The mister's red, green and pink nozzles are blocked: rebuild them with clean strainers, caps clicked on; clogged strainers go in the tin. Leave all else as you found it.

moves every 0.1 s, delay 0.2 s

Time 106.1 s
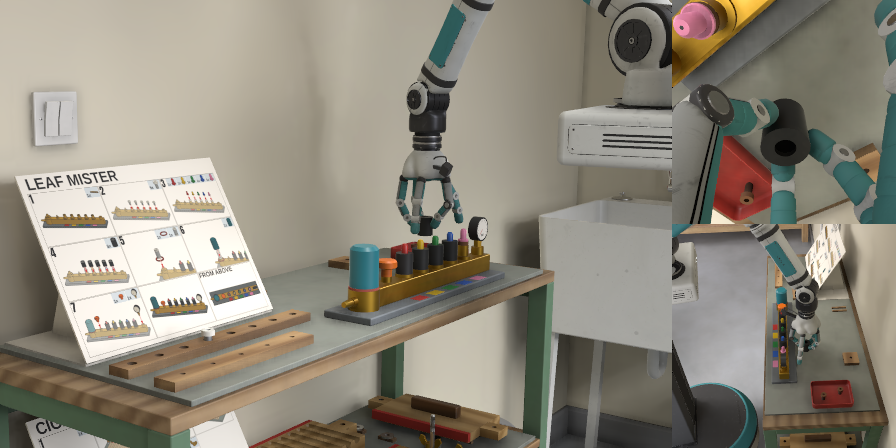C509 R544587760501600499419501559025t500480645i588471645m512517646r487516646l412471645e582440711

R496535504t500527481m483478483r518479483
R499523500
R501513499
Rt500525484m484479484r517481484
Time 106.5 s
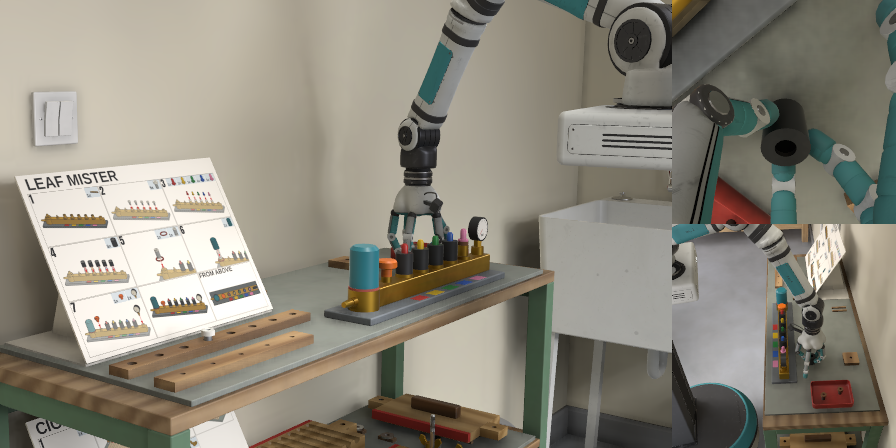C509 R543600762500600499419501559025t500480645i589471645m513517646r488517646l411471645e578453716

R501501499t500519489i499500501m487483488r514485488l501501501
Rt500518490m487484489r514485489l501500500
Ri500500501
Rt500515492i501500500m490488492r511489492
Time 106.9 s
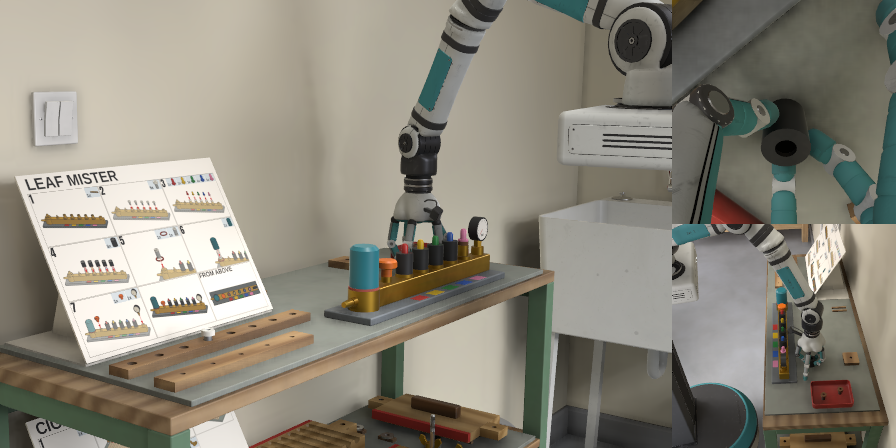C509 R543601762500600500419500559025t500480645i588471646m513517646r488517646l412471646e578454716

R501498500t500505498i500500499m497496498r504496498l499500500
Rt500500499m500501500r500501500
Rt500500499
Rt500500499i501500500m500501499r500500499
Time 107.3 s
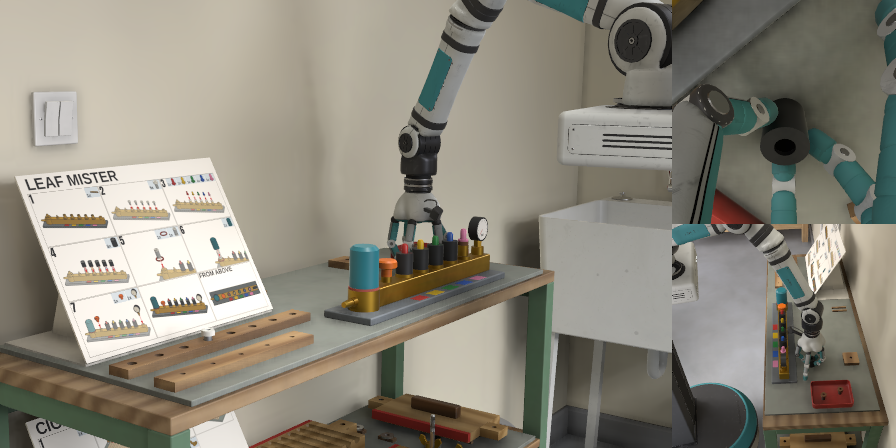C509 R543601762500600500419500559029t500478646i588471645m514519646r487518647l411471645e578454716

Rt500500499m500500499r500500499
Rt500498500m501501500r499501500
R500498499m501502500r499502500
R500495499m501501500
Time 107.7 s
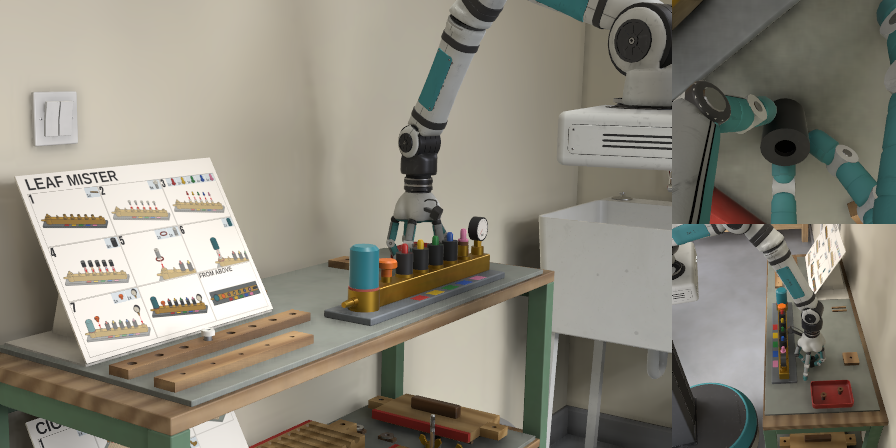C509 R543601762500600500419500559031t500477645i589471645m514520646r486519646l411471646e578454716

R501486499i508497496r499502500l492497496
R502476498t500498500i513496492m501501500l487496492
R508464494t500498501i515495491m501501501l487496492
R515458489t500498501i513496491r499501500l487496491
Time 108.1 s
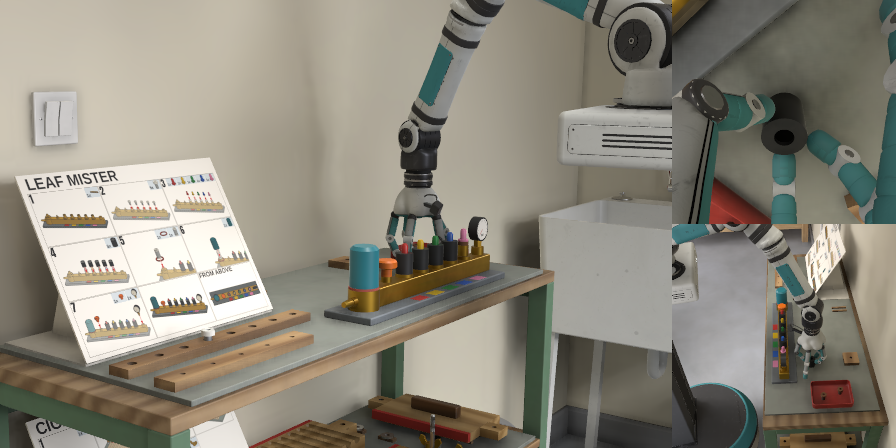C509 R543594761500600500419500559035t500475645i598468641m515521646r485521646l402468641e579449715

R523458483i511496491l489496491
R529462478i508497493l491497493
R533472476l494498495
R533484476
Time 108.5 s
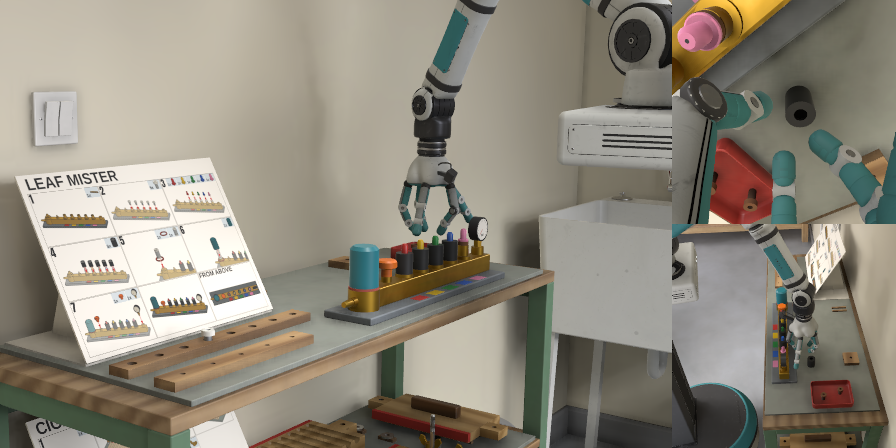C509 R552578755500600500419499559037t500474646i610464632m516522647r484522646l391464632e587432707

R528499479
R521512485
R512518492
R504517497
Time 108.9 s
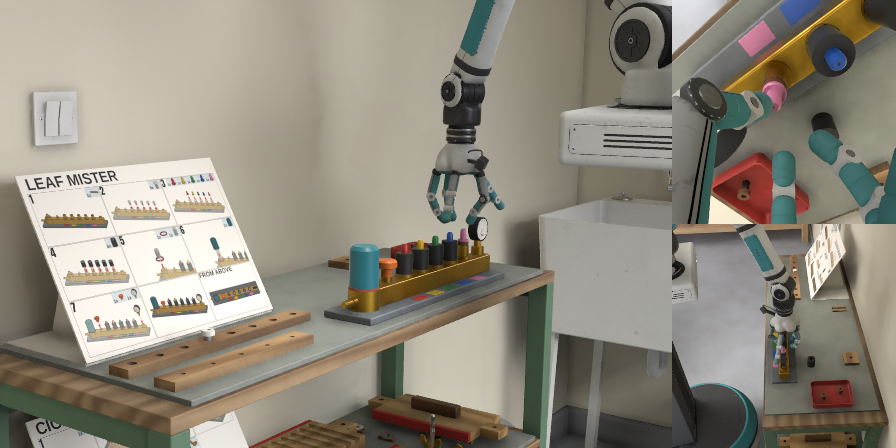C509 R564577746500600500419500559037t500474646i613463629m516522647r484522646l387463629e593426703

R501510499
R501503500
hold
R501499499
